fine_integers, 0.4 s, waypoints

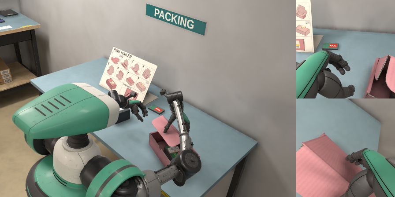R 572 -16 1027, -31 8 -95, 92 -21 -32, 96, tips 15 -9 123, 21 104 125, 4 106 126, -13 107 122, -27 103 103. L 561 189 1003, 24 -53 -81, -91 -41 0, 33, tips 15 -23 124, 24 -71 126, 6 -71 125, -10 -40 66, -22 -39 60. Base. Camera -340 -645 1911, 63 56 -54, 70 -72 6
57219,-1571,102711,-22451,-17861,2855,9600,1518,-904,12279,2103,10392,12483,445,10649,12572,-1261,10706,12160,-2739,10339,10274,56077,18926,100326,22792,-14725,7294,3321,1509,-2290,12424,2363,-7137,12558,595,-7087,12524,-992,-4030,6613,-2151,-3883,5973,0,0,0

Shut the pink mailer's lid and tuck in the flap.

55795,-781,102314,-23667,-16537,2443,9600,1535,-763,12324,2109,10558,12398,450,10665,12570,-1295,10719,12112,-2767,10498,10241,56059,18939,100333,22791,-14723,7297,3324,1462,-2298,12479,2330,-7210,12564,598,-7103,12529,-998,-4042,6531,-2126,-3878,5981,1,-4,0
